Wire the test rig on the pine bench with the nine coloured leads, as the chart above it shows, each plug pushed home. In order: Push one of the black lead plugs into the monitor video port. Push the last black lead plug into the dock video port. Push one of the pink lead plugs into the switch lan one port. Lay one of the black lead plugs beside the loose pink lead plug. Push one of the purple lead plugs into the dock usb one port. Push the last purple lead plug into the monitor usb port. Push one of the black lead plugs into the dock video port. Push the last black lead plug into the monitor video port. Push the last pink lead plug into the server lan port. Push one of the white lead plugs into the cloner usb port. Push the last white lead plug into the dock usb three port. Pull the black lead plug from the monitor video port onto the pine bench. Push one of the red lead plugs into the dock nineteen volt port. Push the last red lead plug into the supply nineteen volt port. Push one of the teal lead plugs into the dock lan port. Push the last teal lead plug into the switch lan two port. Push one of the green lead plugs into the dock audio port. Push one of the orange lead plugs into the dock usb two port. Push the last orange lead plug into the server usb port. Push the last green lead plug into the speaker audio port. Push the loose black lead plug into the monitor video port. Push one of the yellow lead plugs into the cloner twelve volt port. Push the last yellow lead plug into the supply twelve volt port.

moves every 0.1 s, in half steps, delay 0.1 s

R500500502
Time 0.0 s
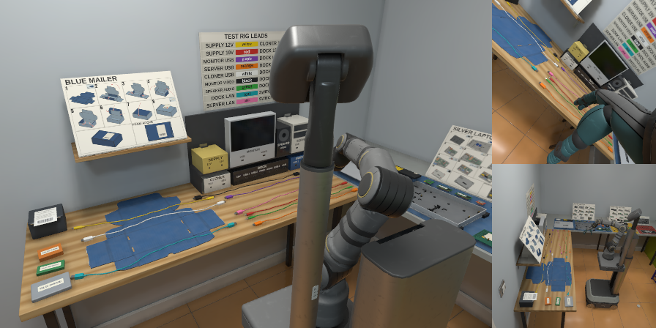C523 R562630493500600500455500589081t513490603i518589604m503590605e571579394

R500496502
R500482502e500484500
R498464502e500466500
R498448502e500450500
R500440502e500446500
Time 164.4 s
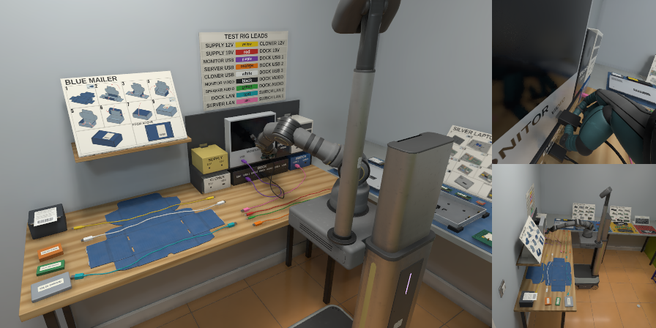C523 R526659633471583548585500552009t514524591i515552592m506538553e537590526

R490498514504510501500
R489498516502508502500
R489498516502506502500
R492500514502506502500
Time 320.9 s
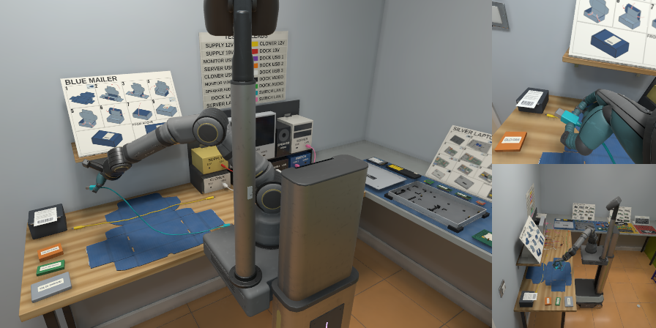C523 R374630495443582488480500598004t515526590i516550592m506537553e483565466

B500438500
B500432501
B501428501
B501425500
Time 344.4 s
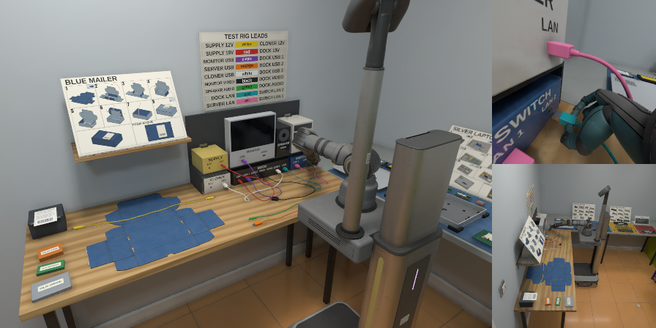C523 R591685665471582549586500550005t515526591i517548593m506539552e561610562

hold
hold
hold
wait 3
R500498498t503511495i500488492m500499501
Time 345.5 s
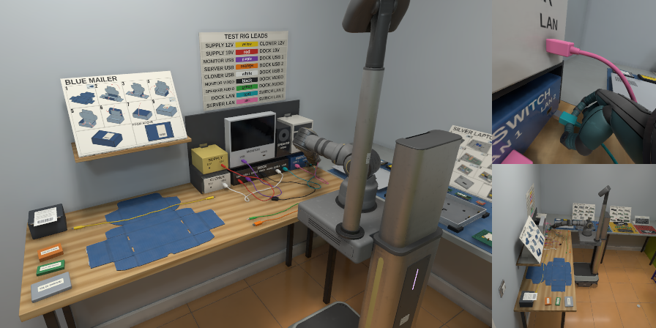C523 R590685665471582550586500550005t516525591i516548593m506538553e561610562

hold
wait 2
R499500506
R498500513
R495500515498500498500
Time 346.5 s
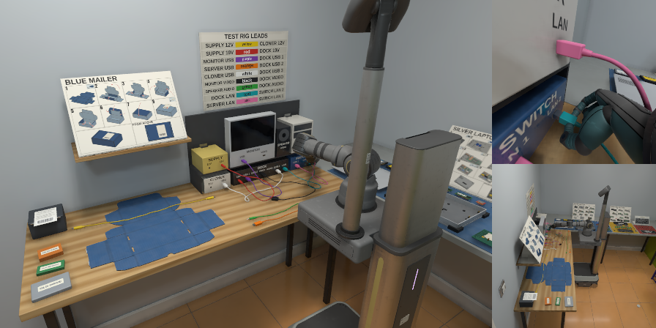C523 R589686668472583549586500550005t516525591i516548593m506538553e561616562

hold
Rt502514493i502486491
Rt503517492i503485490
Rt503519490i503483488
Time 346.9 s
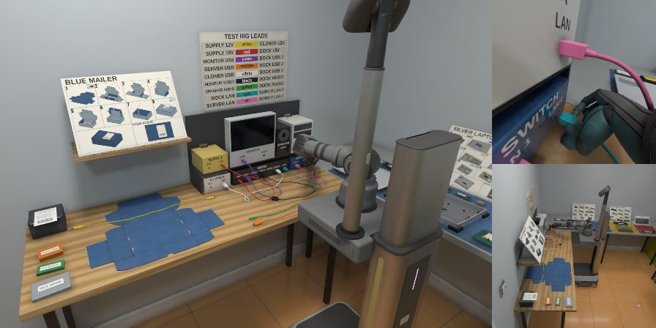C523 R589686668472583549586500550005t515525591i516548593m506538553e561617562

Rt504522488i504480485
R498498502500502500500t504524486i505479483
R497498505500504500500
R495498507502506502500i505479483
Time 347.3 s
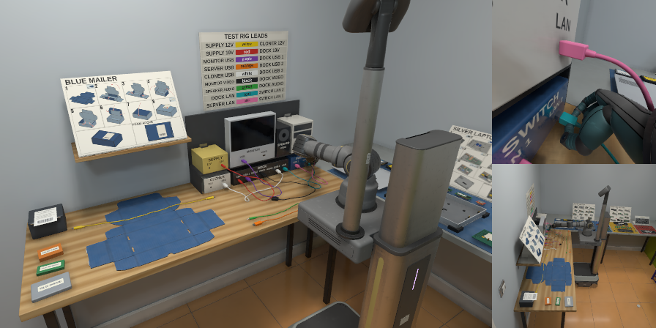C523 R589686669472583549587500550005t515525591i515548593m506538553e561617561

R494498509502508502500
R494498509502508502500
R492496510502508500500
R492496512502508500500
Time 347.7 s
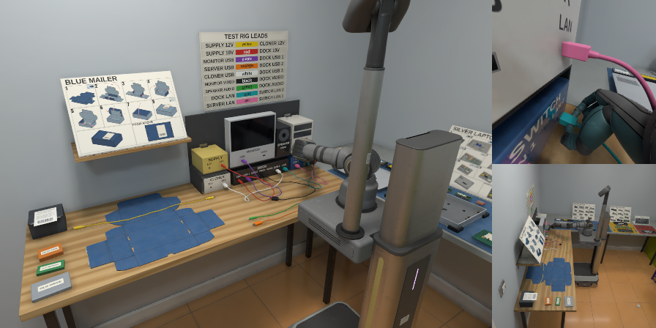C523 R588685669474582551589500545005t514525591i515548593m506538553e560621560

R490498514
R490498514502504502500
R490498514502504502500
R490498514
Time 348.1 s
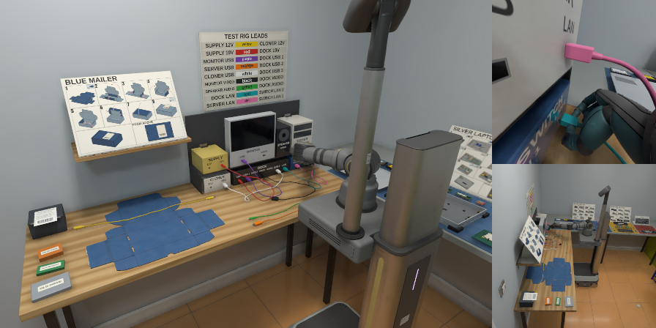C523 R588685670476581553591500542005t513525591i515548593m506538553e560624560

R490498514500504500500
R494498511500502500500
hold
hold
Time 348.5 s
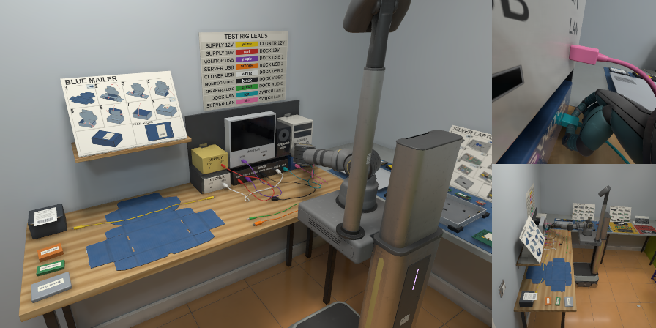C523 R587685671477582553591500541005t513526591i515548593m506538553e561626560

R497498505
R498498500t506518490i504483488
R500498498t502507498i501493497
Rt500499500i500501500
hold
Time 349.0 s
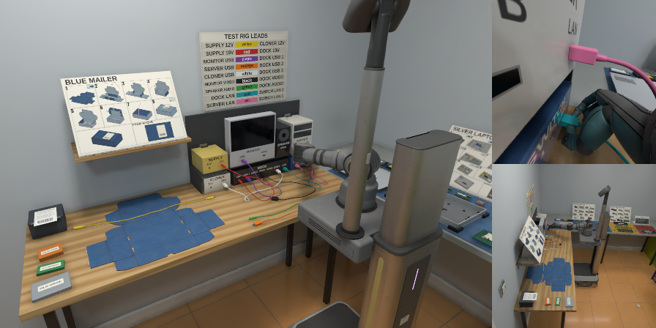C523 R587685671476581553591500541005t513525591i515548593m506538553e560625560

Rt500498500i500502500
Rt500497500i500502500
Rt499494500i499507499m500500501
Rt500495500i499510498m500499505
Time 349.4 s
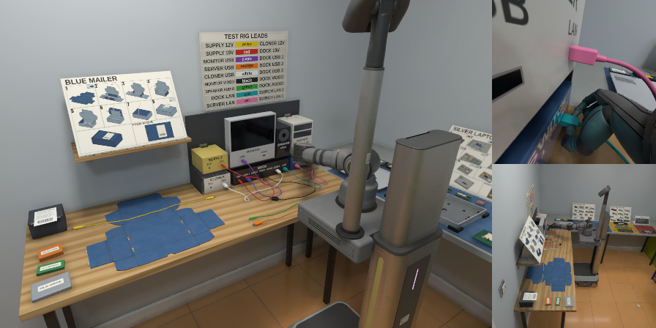C523 R587685671476581553591500541009t513523591i515551594m506538553e560625560

R502500500t501498499i499506498m500498506
Rt502502499m500499506
R502498498i500499500m500500505
R505486493
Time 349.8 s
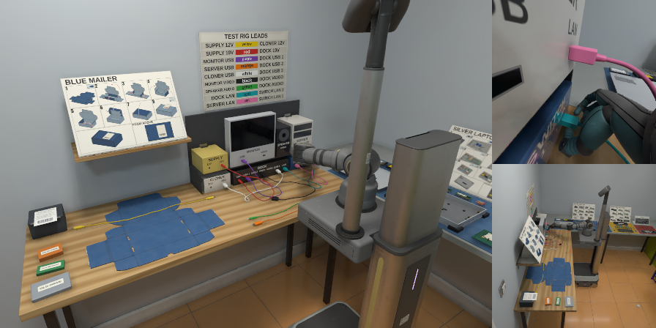C523 R587685671476581553591500541014t514520590i514558592m506536559e560625560

R505472485
R499464472m500500501
R486464458
R461474442e450472448
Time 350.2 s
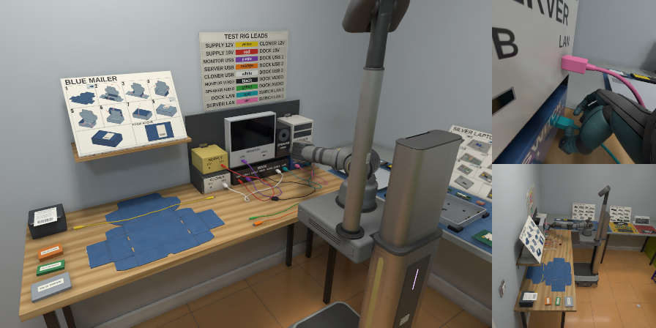C523 R588681668476581553591500541013t514521590i514558592m506536562e556619557

R438484428e440488425
R426490416
R431490409
R450482401
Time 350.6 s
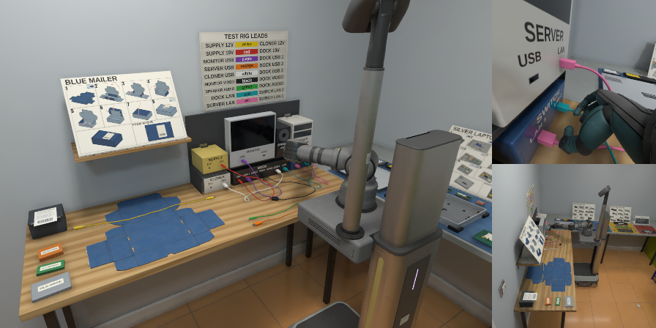C523 R577678655476581553591500541013t514522590i514558592m506536562e546616543

R467476396
R485468391498498498500
R495466391497496496500t500497501i500503500
R509468405494492491500t499491501i499508500e490444421
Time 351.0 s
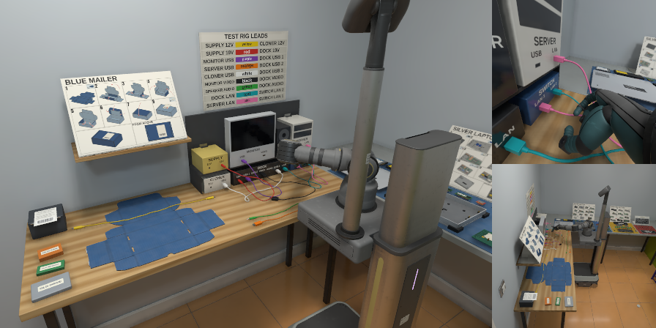C523 R571673636476581553591500542013t514521590i514558592m506536562e540607526

R523472425493486485500t499488502i499513502
R536476451492478479500t499485507i499516508
R545486470489472473500t499487509i499511509
R552492487488470470500i500506506e591350575
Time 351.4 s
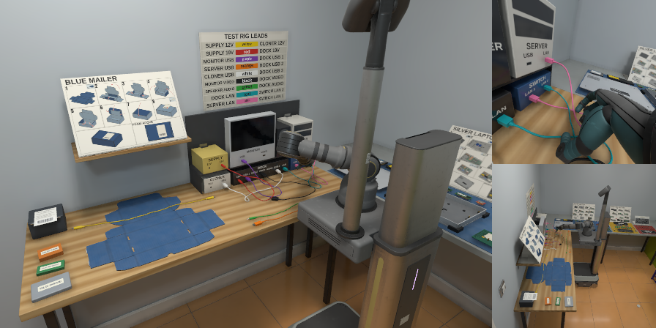C523 R575668623479585548586493551034t513508595i513573597m506536562e543591522

R555496498488468468500i500504503e603372585
R554500507488466470500t500497502e593414577
R555502511488464470500i500502501
R555506511488466470500
